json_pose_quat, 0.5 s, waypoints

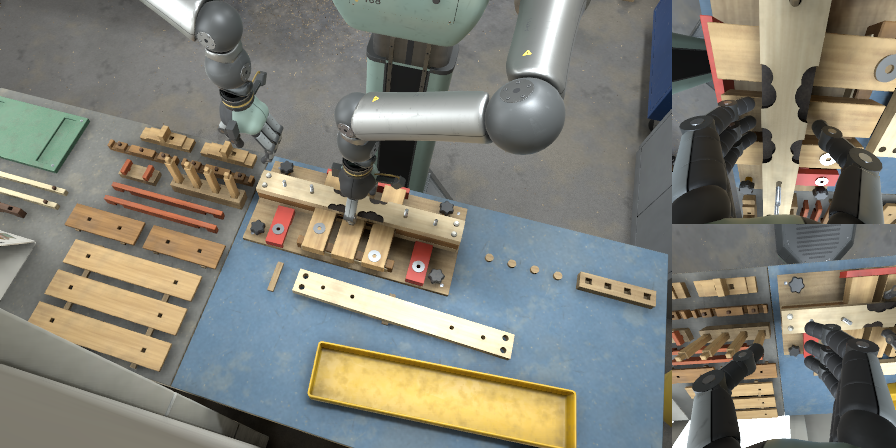R 360 -245 182, -1 1 -100, 0 100 1, 47, tips 0 -33 144, 23 32 147, 0 32 146, -23 32 147. L 371 -14 65, 0 1 -100, 100 -1 0, 65, tips 0 42 145, 23 -41 147, 0 -40 146, -23 -41 146. Base. Camera 898 125 1064, -42 -15 -90, -29 96 -3
{"right": {"position": [0.360, -0.245, 0.182], "rotation": [0.004, -0.001, -1.000, -0.004], "gripper": 0.047, "thumb": [0.000, -0.033, 0.144], "index": [0.023, 0.032, 0.147], "middle": [0.000, 0.032, 0.146], "ring": [-0.023, 0.032, 0.147]}, "left": {"position": [0.371, -0.014, 0.065], "rotation": [0.002, -0.712, -0.703, -0.003], "gripper": 0.065, "thumb": [0.000, 0.042, 0.145], "index": [0.023, -0.041, 0.147], "middle": [0.000, -0.040, 0.146], "ring": [-0.023, -0.041, 0.146]}, "base": [0.000, 0.000, 0.000]}

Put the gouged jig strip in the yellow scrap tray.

{"right": {"position": [0.357, -0.247, 0.183], "rotation": [0.005, -0.001, -1.000, -0.003], "thumb": [0.000, -0.033, 0.145], "middle": [0.000, 0.031, 0.146]}, "left": {"position": [0.371, -0.015, 0.064], "rotation": [0.002, -0.711, -0.703, -0.002], "gripper": 0.066, "thumb": [0.000, 0.043, 0.145], "middle": [0.000, -0.042, 0.146], "ring": [-0.023, -0.042, 0.146]}}
